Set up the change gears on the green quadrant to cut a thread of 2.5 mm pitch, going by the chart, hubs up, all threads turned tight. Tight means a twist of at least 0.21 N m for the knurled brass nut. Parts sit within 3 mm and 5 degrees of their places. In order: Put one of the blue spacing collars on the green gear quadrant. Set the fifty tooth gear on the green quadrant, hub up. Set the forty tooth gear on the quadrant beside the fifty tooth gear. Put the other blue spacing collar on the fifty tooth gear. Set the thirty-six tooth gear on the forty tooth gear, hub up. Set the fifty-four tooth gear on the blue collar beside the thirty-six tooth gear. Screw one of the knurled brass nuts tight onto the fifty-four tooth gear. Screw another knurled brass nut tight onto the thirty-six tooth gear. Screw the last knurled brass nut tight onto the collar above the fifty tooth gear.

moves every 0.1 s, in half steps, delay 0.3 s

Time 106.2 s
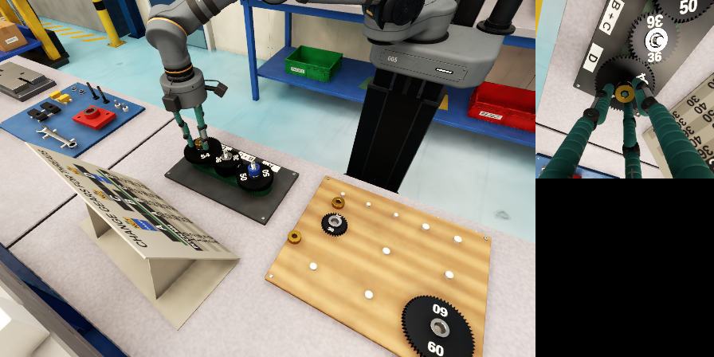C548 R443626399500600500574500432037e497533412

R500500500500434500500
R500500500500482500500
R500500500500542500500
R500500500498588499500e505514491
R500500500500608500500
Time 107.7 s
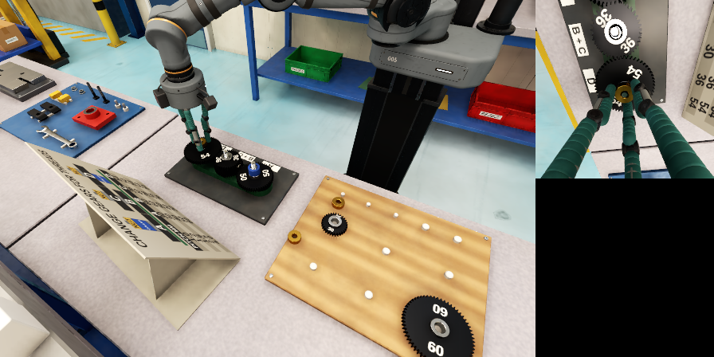C548 R443626399500600500495500400030e498537410

R500500500499610502500
R500500500500612500500
R500500500500612500500
R500500500500610500500
R500500500500610500500
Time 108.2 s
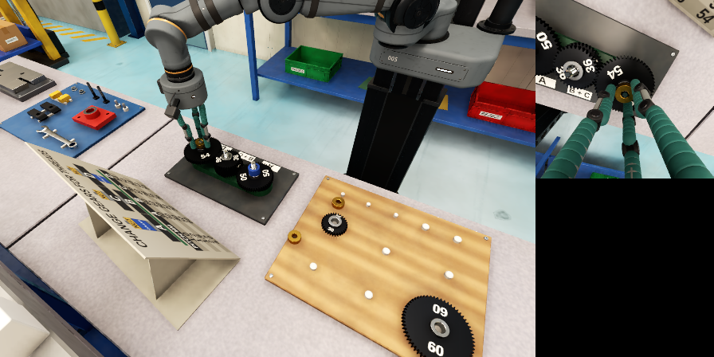C548 R443626399500600500411500454030e500542409

R500500500499610502500
R502500501499610502500e503526497
R502500501500610500500
R502500501500612500500
R502500501500612500500
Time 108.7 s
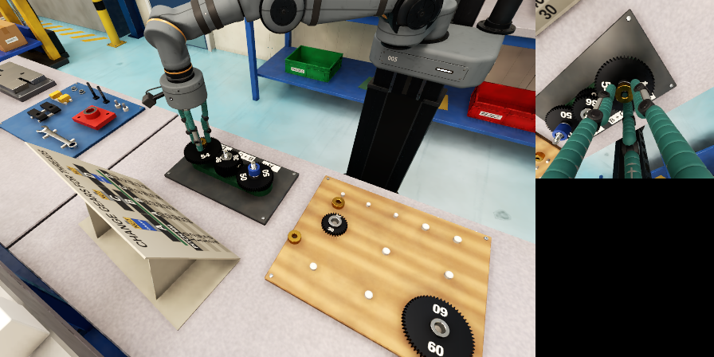C548 R443626399500600500415500553030e501547408

R502500501500604500500
R502500501500564500500
R502500501500522500500
hold
hold
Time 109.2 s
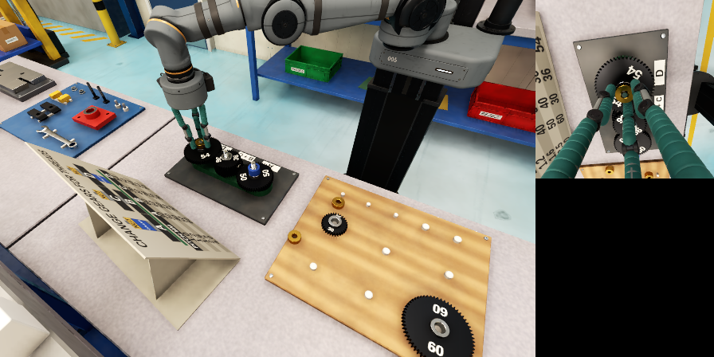C548 R443627399500600500502500600030e501552408

R502500501500498500510
R502500501500488500507
R502500501500450500500
R498500499500410500500
R498500499500394500500
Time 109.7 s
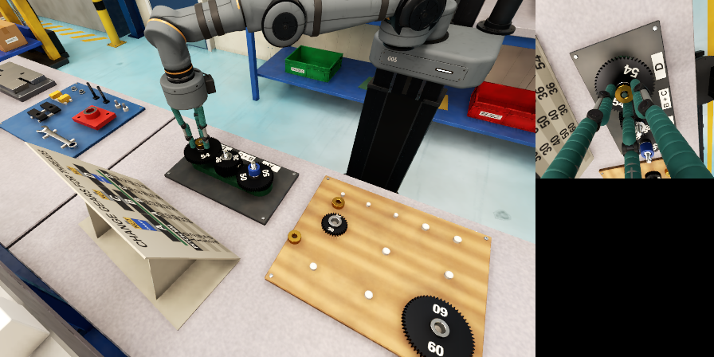C548 R443627399500600500511500599030e501553408

R498500499500390500500e499484502
R499500502500390500500
R500500500500388500500
R500498500500390500500
R500500500502390501500
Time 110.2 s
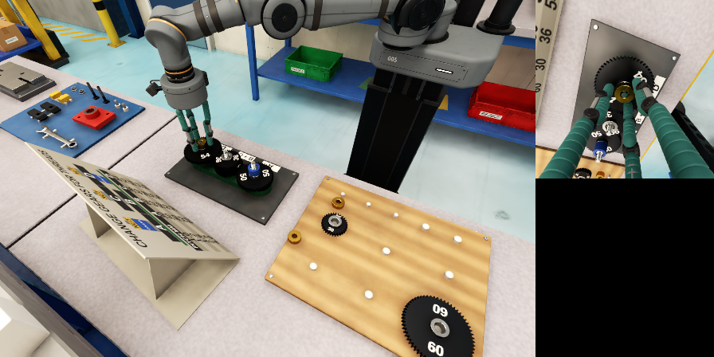C548 R443627399500600500432500573037e501548408

R500500500502390501500
R500500497500390500500
R500498500500390500500e495488503
R499500502500390500500
R500500500500390500500
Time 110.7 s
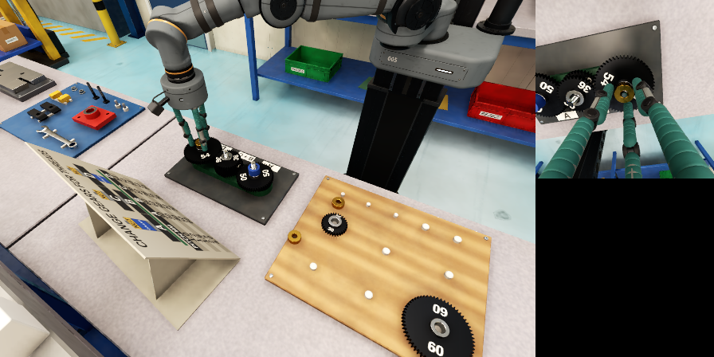C548 R443627399500600500401500488037e500543408

R500500500501390498500
R500500500501390498500
R500500500500390500500
R500500500500390500500
R500498500500390500500
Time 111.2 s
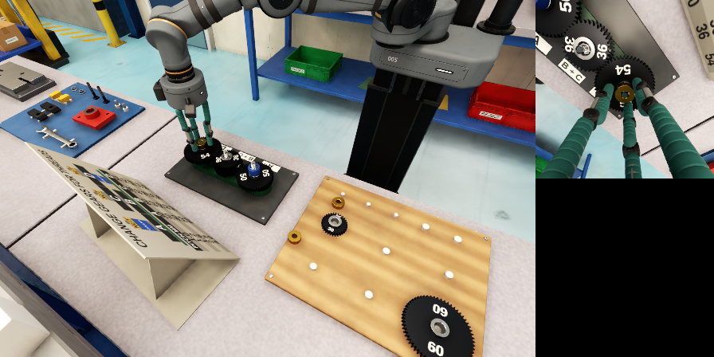C548 R443627399500600500459500409037e499539410

R500500500500390500500
R499500502500390500500
R500500500500390500500
R500500500500390500500
R500498500500390500500
